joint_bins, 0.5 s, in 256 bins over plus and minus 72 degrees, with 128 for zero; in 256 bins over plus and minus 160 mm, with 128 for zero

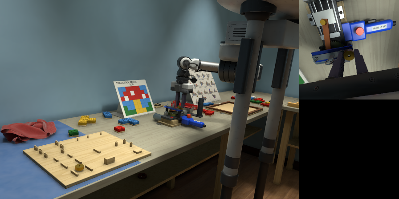R joints 82 86 -89 137 -91 93 139, 560 -77 112, 0 0 -100, -99 -10 0, 24. Torso joints 616. Base. Camera -254 925 397, 71 -68 -20, -68 -73 7

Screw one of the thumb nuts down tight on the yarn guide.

128 128 128 128 128 128 159 90 128 128 128 128
